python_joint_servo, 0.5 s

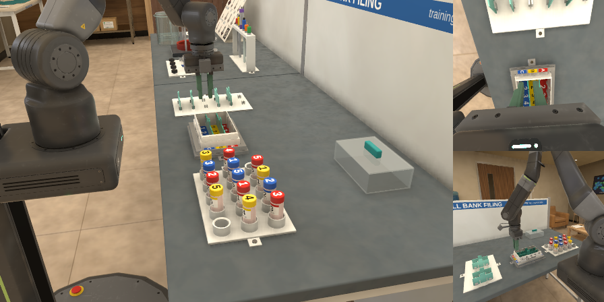R joints -43 42 102 0 36 -47, 413 241 116, 0 0 -100, 100 1 0, 18. Torso joints 525. Base. Camera 288 -889 502, 14 88 -46, 98 -18 -3
arm.servo_j([-0.754, 0.730, 1.781, -0.005, 0.632, -0.821])
arm.gripper.move(0.018)
torso.move(0.525)
base.move(0.000, 0.000, 0.000)

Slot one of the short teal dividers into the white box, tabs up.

arm.servo_j([-1.020, 0.806, 1.597, 0.002, 0.738, -0.561])
